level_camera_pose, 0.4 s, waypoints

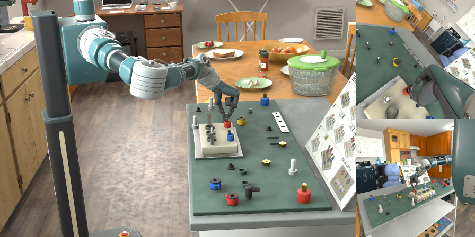R 144 641 1672, 3 100 1, 94 -3 33, 5, tips 15 32 124, 16 57 125, 7 45 63, -10 42 56, -22 42 51. Base. Camera 1548, -2 36 93, 100 5 0
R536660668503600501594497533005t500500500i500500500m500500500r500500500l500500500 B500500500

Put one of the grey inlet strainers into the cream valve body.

R536662668503600501594497533000t501511497i502490496l501499500
